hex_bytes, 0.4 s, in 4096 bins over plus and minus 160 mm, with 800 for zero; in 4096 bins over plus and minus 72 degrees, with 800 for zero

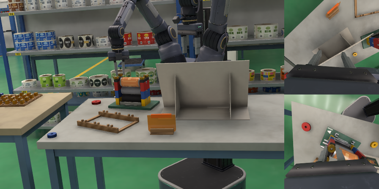R -150 384 1932, 0 100 1, 99 0 13, 26. L 197 242 1586, 0 100 0, -62 0 79, 66. Base. Camera 565, -2 26 97, 100 8 0

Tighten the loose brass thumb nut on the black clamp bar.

8008008007FF80080DA0E800800800800800800655800800800
